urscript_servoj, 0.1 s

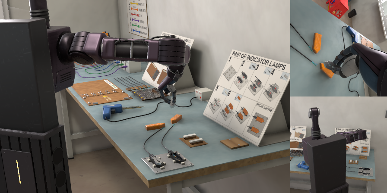R joints 49 88 -65 110 -72 55 94, 385 -335 99, 28 -16 -95, -3 98 -17, 8, tips 11 27 104, 19 46 104, 6 49 104, -8 35 49, -18 34 44. Torso joints 660. Base. Camera -1250 -1075 615, 85 45 -26, 44 -89 -7
servoj([0.8567, 1.5308, -1.1284, 1.9194, -1.2574, 0.9644, 1.6389])
rq_move(230)
set_thumb([0.011, 0.027, 0.104])
set_index([0.019, 0.046, 0.104])
set_middle([0.006, 0.049, 0.104])
set_ring([-0.008, 0.035, 0.049])
set_little([-0.018, 0.034, 0.044])
set_torso([0.660])
set_base([0.000, 0.000, 0.0000])

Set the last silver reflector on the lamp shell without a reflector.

servoj([0.7907, 1.7296, -1.1717, 2.0813, -1.3048, 0.9098, 1.5023])
rq_move(255)
set_thumb([0.014, 0.043, 0.099])
set_index([0.019, 0.041, 0.102])
set_middle([0.005, 0.043, 0.102])
set_ring([-0.008, 0.036, 0.047])
set_little([-0.018, 0.035, 0.043])
set_base([0.000, 0.000, 0.0002])
